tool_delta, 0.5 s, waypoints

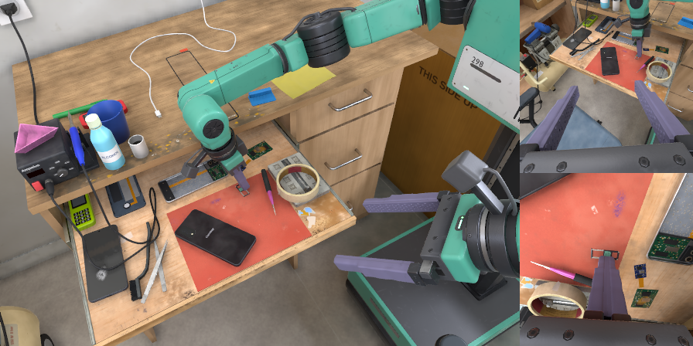R -90 669 565, 19 97 13, -55 0 83, 0. L 92 412 259, -67 59 45, 52 -5 85, 80. Camera 686, -6 75 66, 100 8 0

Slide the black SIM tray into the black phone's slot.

R493501495500501500503 L500500500500500500500
